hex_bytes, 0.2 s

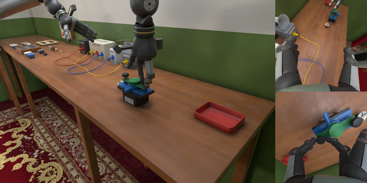R 11 235 561, -3 99 10, -32 -10 94, 25, tips 0 -23 145, 23 102 130, 0 20 147, -23 102 130. L -284 145 924, 63 59 -50, -56 -9 -82, 126, tips 0 76 145, 23 -74 147, 0 -74 147, -23 -74 147. Base. Camera 335, -2 44 90, 100 5 0

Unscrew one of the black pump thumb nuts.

7FF7FB809800800800F108008038008008008008007FA801800800800800800800800800800000800800800800800800800800800800800800800800800
